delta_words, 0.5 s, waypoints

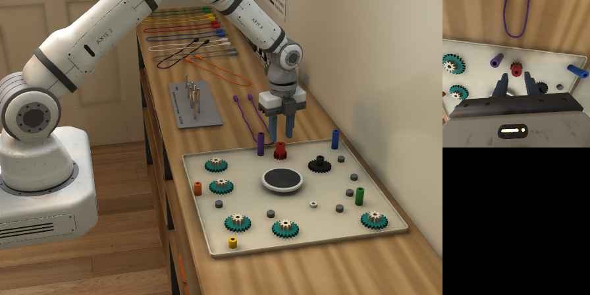R 146 764 1409, 0 100 1, 92 -1 39, 35. Base. Camera 837, 0 49 87, 100 1 0

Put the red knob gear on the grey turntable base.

R down 29 away 1 B500500500
